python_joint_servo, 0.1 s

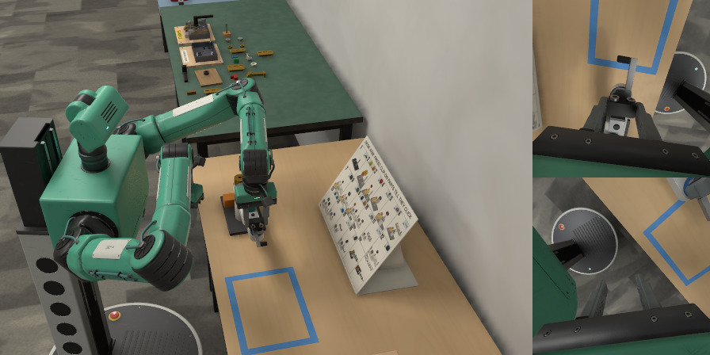R joints 127 36 -86 133 -51 87 25, 307 -98 244, 0 1 -100, 96 -30 0, 46. L joints 110 16 -92 100 109 -91 9, 497 -23 183, -1 2 -100, -97 -25 0, 43. Torso joints 493. Base. Camera 607 -1343 1325, -5 80 -60, 100 5 -1
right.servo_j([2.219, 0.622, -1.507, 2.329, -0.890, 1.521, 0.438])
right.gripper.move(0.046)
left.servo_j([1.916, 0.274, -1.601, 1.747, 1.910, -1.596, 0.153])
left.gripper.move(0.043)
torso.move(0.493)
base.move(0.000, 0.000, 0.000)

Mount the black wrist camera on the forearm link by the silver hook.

left.servo_j([1.914, 0.274, -1.602, 1.747, 1.907, -1.595, 0.154])
left.gripper.move(0.033)
